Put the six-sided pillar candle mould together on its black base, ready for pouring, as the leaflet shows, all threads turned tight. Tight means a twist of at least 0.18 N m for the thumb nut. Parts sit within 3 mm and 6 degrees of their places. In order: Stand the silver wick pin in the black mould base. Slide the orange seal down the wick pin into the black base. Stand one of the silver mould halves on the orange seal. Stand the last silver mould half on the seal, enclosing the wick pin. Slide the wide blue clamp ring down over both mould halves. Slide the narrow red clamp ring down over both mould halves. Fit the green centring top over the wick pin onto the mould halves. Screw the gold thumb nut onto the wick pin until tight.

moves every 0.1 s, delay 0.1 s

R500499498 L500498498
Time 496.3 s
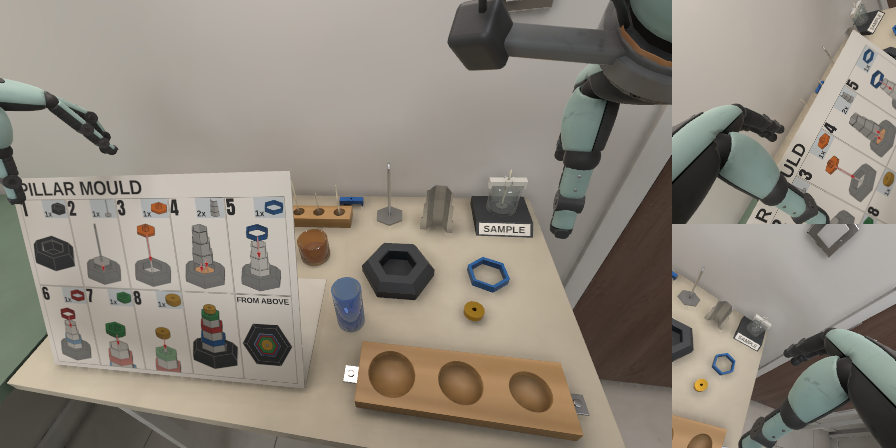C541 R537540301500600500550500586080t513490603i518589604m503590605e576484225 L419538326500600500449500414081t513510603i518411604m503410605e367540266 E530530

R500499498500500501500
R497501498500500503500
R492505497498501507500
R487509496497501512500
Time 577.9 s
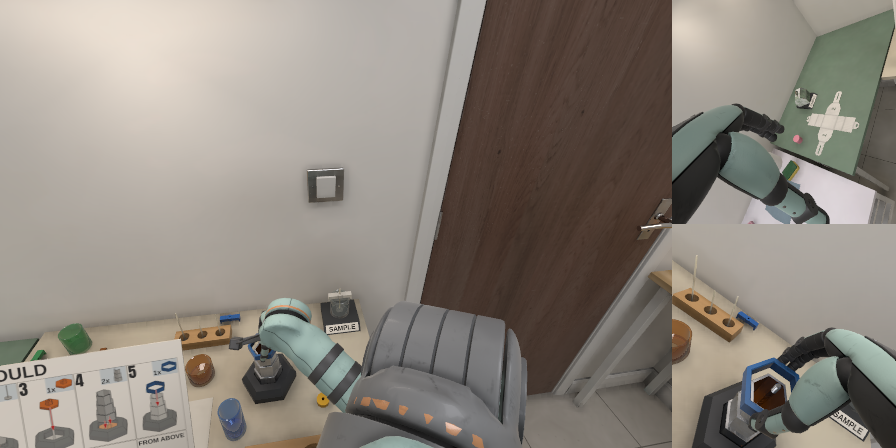C533 R461654362475597497486500599053t513506605i520572606m506572605e533630296 L378547151500600500592500460081t513510603i518411604m503410605e446545103 E433533

R501516500
R501513501
R501510501
R500510500
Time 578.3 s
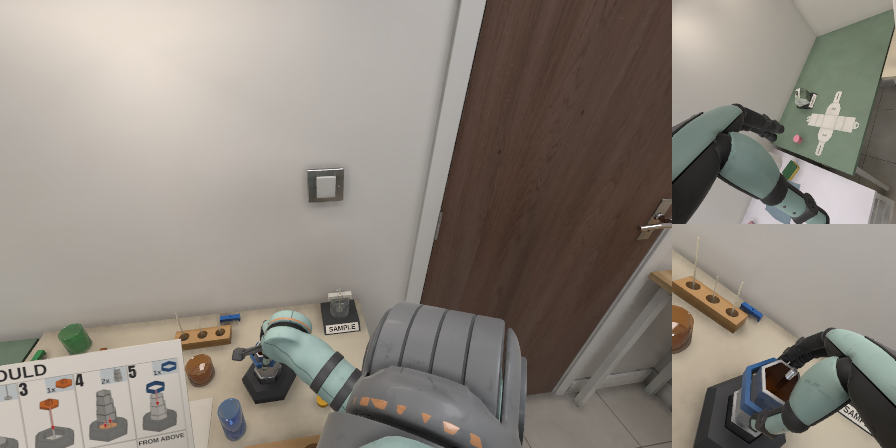C533 R461661362475597497486500599053t513506605i520572606m506572605e534630295 L378547151500600500592500460081t513510603i518411604m503410605e446545103 E433533

R500514500
R500518501
R500516501
R501512500
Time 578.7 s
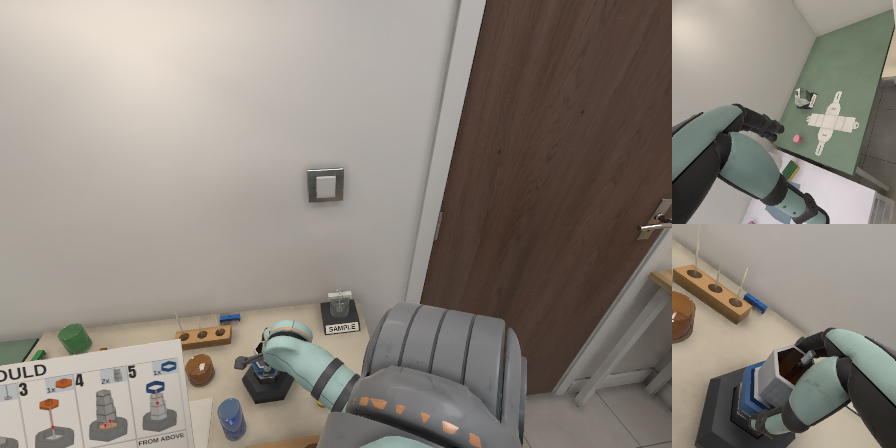C533 R461669362475597497486500599053t513506605i520572606m506572605e534630295 L378547151500600500592500460081t513510603i518411604m503410605e446545103 E433533

R501507500
hold
R500500501499499500500
R500500501
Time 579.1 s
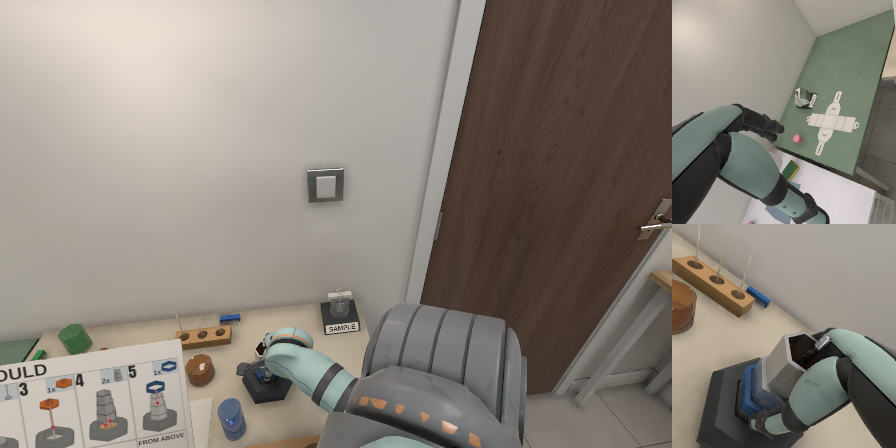C533 R461670362474597497485499599053t513506605i520572606m506572605e535630295 L378547151500600500592500460081t513510603i518411604m503410605e446545103 E433533

hold
Rt501512499i500494499m499493499
Rt500504500i500498500m500498500
Rt500499500i500501500m500501500
Rt500499500i500501500m500501500
R500499501t500498500i500502500m500502500
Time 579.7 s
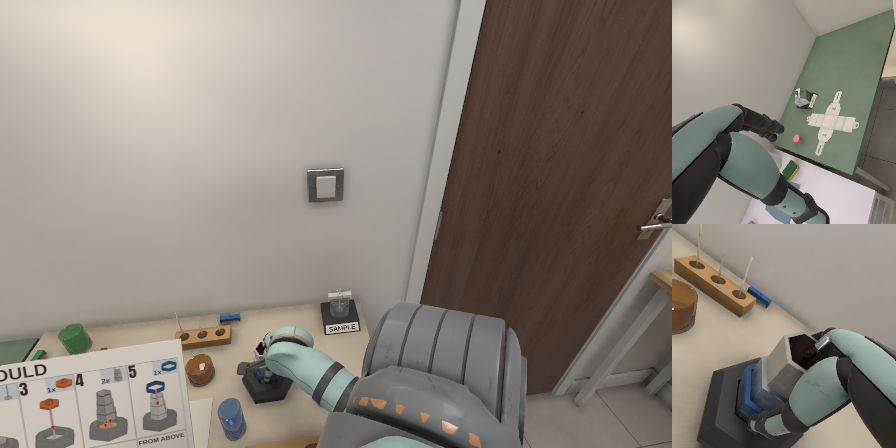C533 R461670362475597496485500599058t513504605i520574606m506574605e535630295 L378547151500600500592500460081t513510603i518411604m503410605e446545103 E433533

Rt500498500i500502500m500502500
Rt500496500i500504500m500504500
Rt500496500m500503500
R500497501i500503500
R500489501t500498500
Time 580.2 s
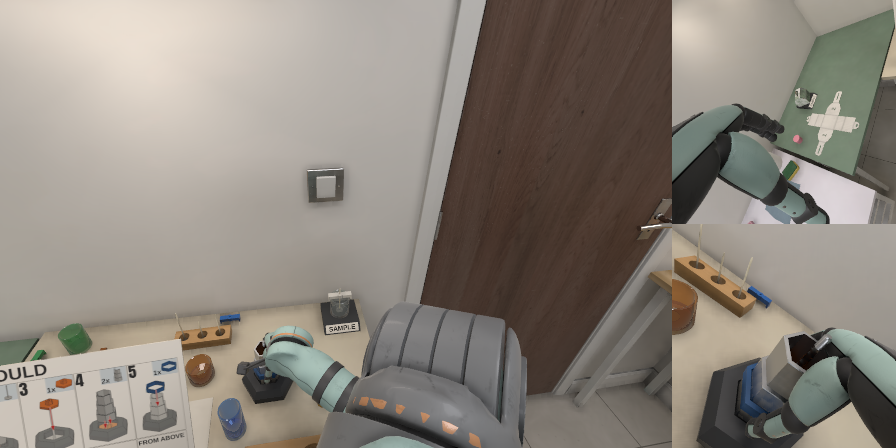C533 R461670362475597496485500599065t513500605i520578606m506577605e535630295 L378547151500600500592500460081t513510603i518411604m503410605e446545103 E433533

R500478500i500499500e501500502
R500464500t500501500i500499500m500501500e499500504
R500453501t500501500e495500505
R500449501500498500500i500501500e491500509
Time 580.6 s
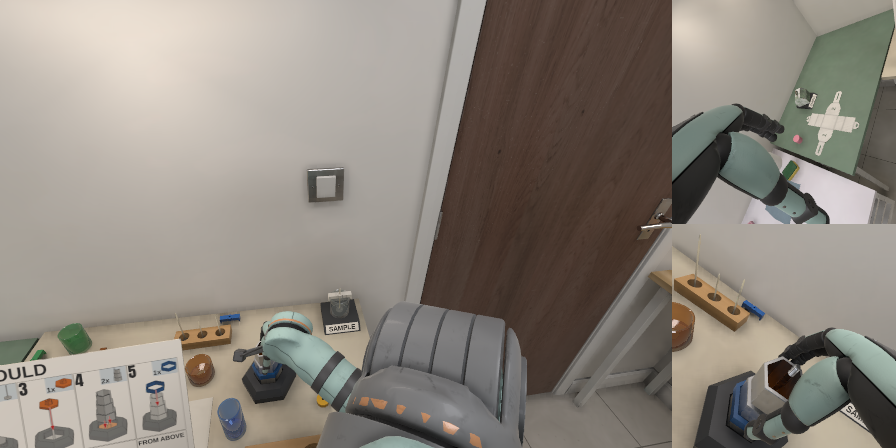C533 R461655362474597496485500599065t513500605i520577606m506578605e534630297 L378547151500600500592500460081t513510603i518411604m503410605e446545103 E433533

R499452502500494499500
R497468504501485498500
R495484507501476497500
R494493508501473496500
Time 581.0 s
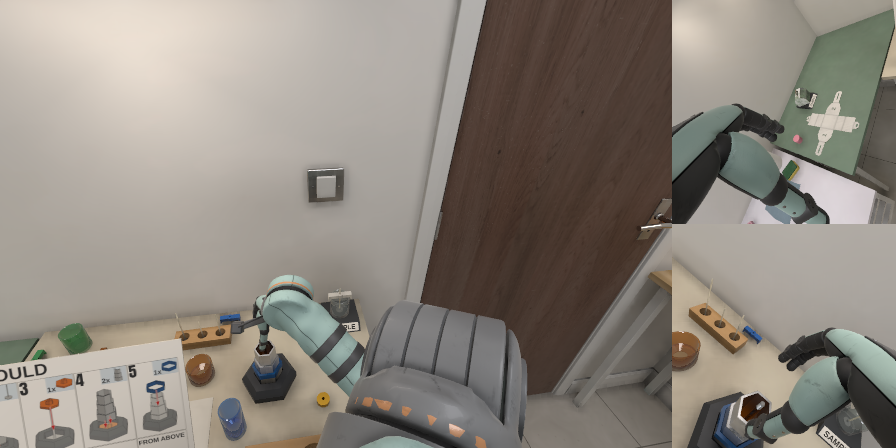C533 R459641363480598491459500591065t513500605i520578606m506578605e534627306 L378547151500600500592500460081t513510603i518411604m503410605e446545103 E433533

R494496507502472496500
R494498507502472497500
R494499507502472498500
R493499506503472498500
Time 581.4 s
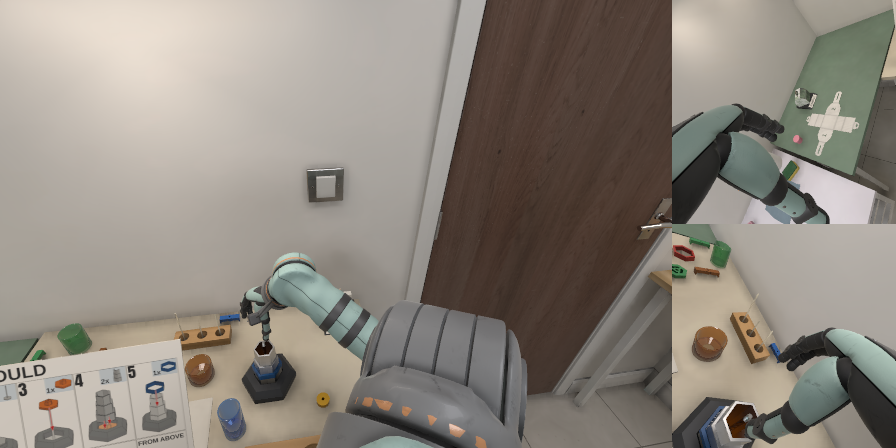C533 R457640366489599488428500569065t513500605i520578606m506578605e539620319 L378547151500600500592500460081t513510603i518411604m503410605e446545103 E433533

R493499505503472498500e500487522
R494499506503473498500e496488520
R494499506504473499500e494488519
R494500506504472499500e492488518
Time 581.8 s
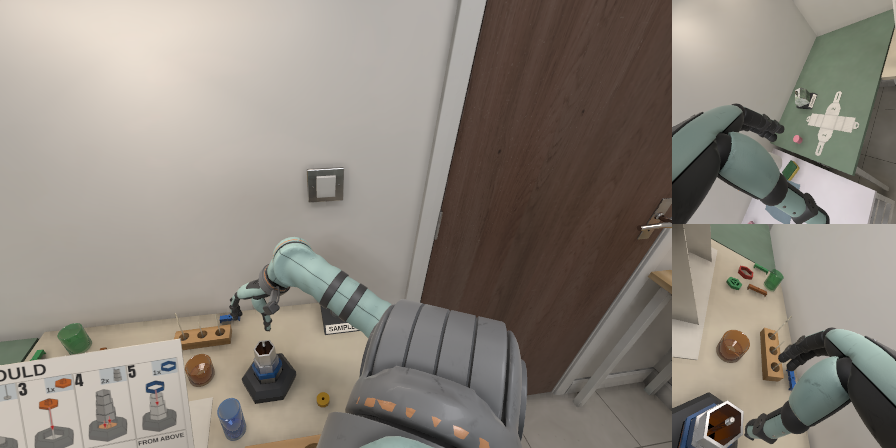C533 R454640368496599490406500533065t513500605i520578606m506578605e538614328 L378546151500600500592500460081t513510603i518411604m503410605e446545103 E433533

R494500505504472499500e489489517
R495499505504472500500e487490516
R495499505504472500500e485491515
R495499505504474500500e484492514
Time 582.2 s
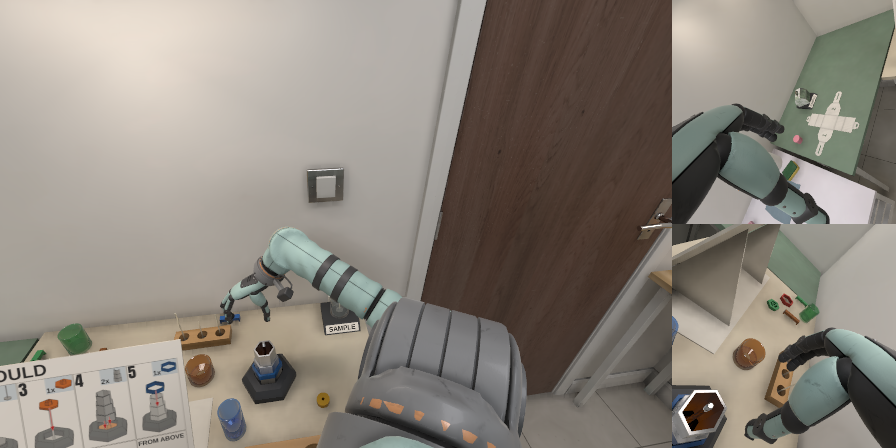C533 R452641370500600496400500490065t513500605i520578606m506578605e532610336 L378547151500600500592500460081t513510603i518411604m503410605e446545102 E433533

R495499505503476501500e484493512
R496499503502482501500e487494508
R498498502502489500500
R500498501501495500500
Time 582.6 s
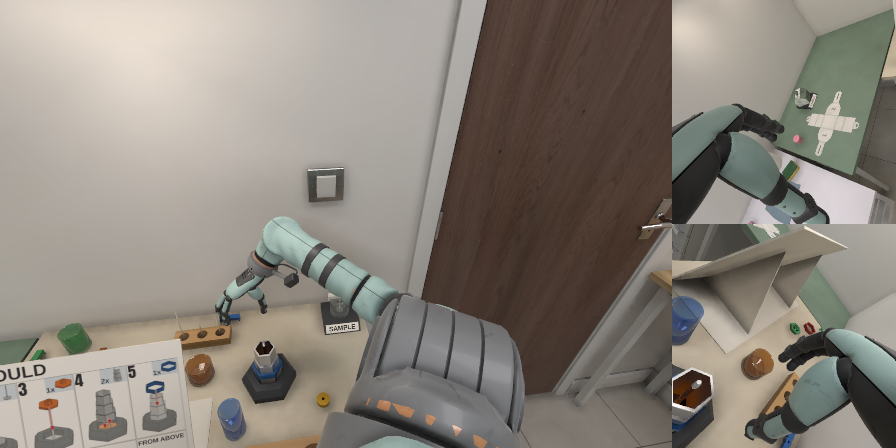C533 R450641372500600500407500463065t513500605i520578606m506578605e527607339 L378547151500600500592500460081t513510603i518411604m503410605e446545102 E433533

hold
hold
hold
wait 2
R500496500e505491505 L501496500
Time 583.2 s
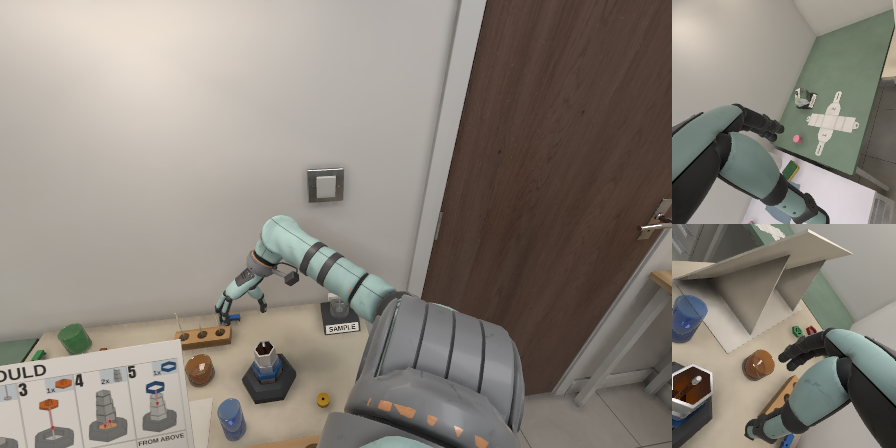C533 R450641372500600500407500462065t513500605i520578606m506578605e527607340 L378547151500600500592500460081t513510603i518411604m503410605e446545102 E433533

R500489500e512473513 L501489500e497494500
R501481500e515458516 L501481500e496488501
R501478500e512455514 L501478499e497483500
R501481500e508460510 L501481499e499483500
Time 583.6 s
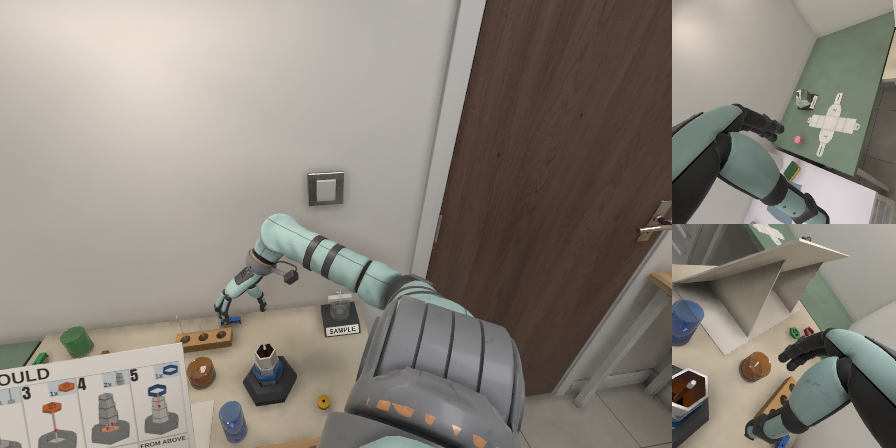C533 R449640372500600500407500462065t513500605i520578606m506578605e531596346 L378545151500600500592500460081t513510603i518411604m503410605e444544103 E433533

R501488500e505469508 L500488500e499489499
Re504482505
hold
hold
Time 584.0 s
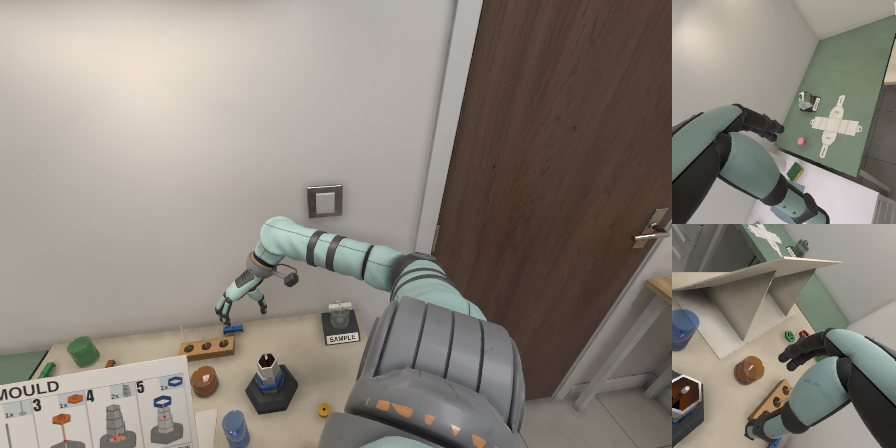C533 R449641373500600500407500463065t513500605i520578606m506578605e532593349 L377547151500600500592500460081t513510603i518411604m503410605e443547103 E433533

hold
hold
Re502494502 L501498499
R501498499e503480509
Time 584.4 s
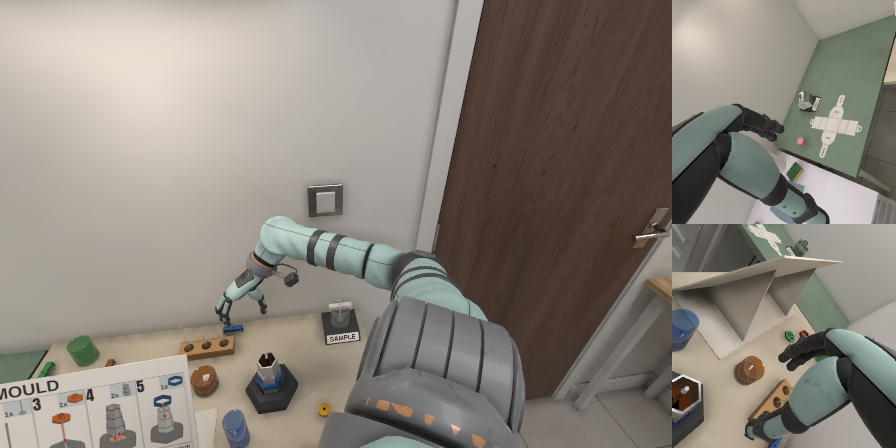C533 R449641373500600500407500462065t513500605i520578606m506578605e532592349 L377547151500600500592500460081t513510603i518411604m503410605e443546103 E433533

Re503470513
Re500466514
R500498500e498467512
Re495471510
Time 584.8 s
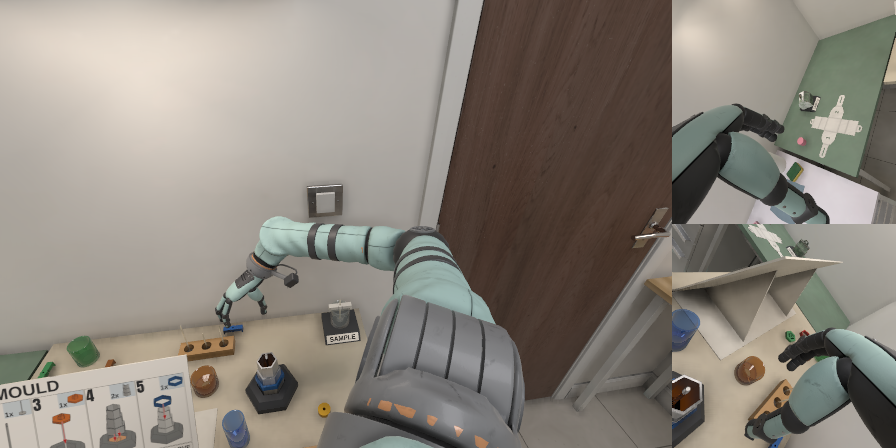C533 R449641373500600500407500462065t513500605i520578606m506578605e532578355 L377547151500600500592500460081t513510603i518411604m503410605e443547103 E433533

Re494473508
hold
R501498500
hold
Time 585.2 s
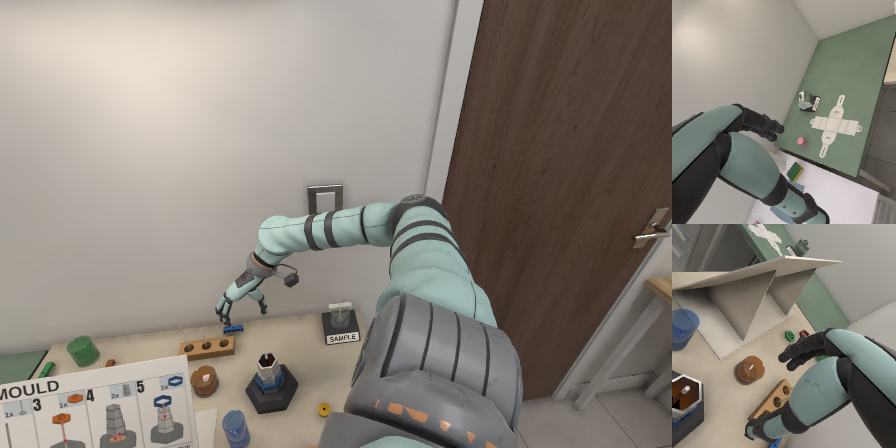C533 R449641373500600500407500462065t513500605i520578606m506578605e531571357 L377547151500600500592500460081t513510603i518411604m503410605e443547103 E433533

hold
hold
B504501501
B512504505
B522507509
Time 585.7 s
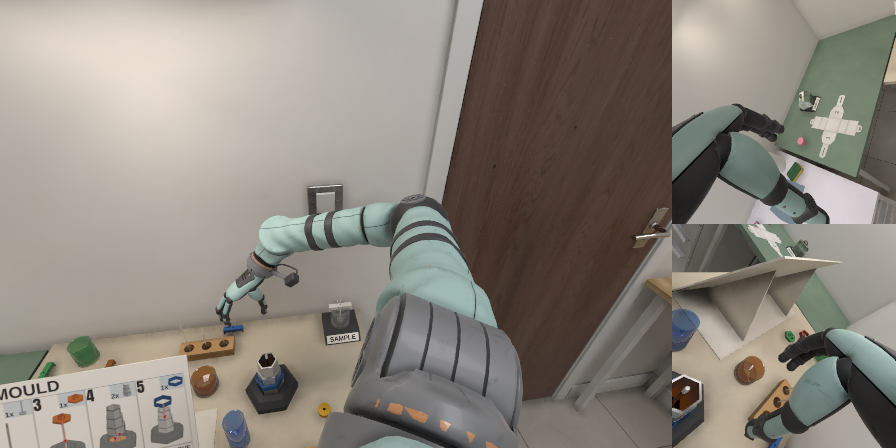C533 R448641373500600500407499462065t513500605i520578606m506578605e528571357 L377546151499600500592500460081t513510603i518411604m503410605e441547103 E433533

B532510513
B542513517
B550516520
B555518522
